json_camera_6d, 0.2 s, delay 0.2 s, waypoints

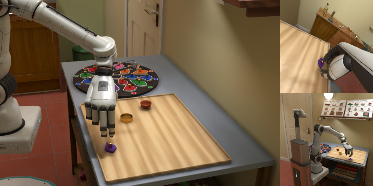R -115 130 1373, -2 89 45, 0 45 -89, 33, tips 22 39 177, 34 94 178, 8 94 178, -14 57 93, -30 56 84. Base. Camera 789, 2 -90 -43
{"arm": {"position": [-0.115, 0.130, 1.373], "rotation": [1.000, 0.021, 0.007, -0.003, 0.449, -0.894], "gripper": 0.033, "thumb": [0.022, 0.039, 0.177], "index": [0.034, 0.094, 0.178], "middle": [0.008, 0.094, 0.178], "ring": [-0.014, 0.057, 0.093], "little": [-0.030, 0.056, 0.084]}, "base": [0.000, 0.000, 0.000]}

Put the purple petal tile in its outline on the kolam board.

{"arm": {"position": [-0.107, 0.151, 1.347], "rotation": [1.000, 0.021, 0.000, -0.009, 0.433, -0.901], "gripper": 0.034, "thumb": [0.021, 0.038, 0.176], "index": [0.034, 0.094, 0.178], "middle": [0.008, 0.094, 0.178], "ring": [-0.014, 0.057, 0.094], "little": [-0.030, 0.056, 0.084]}, "base": [0.000, -0.001, 0.000]}
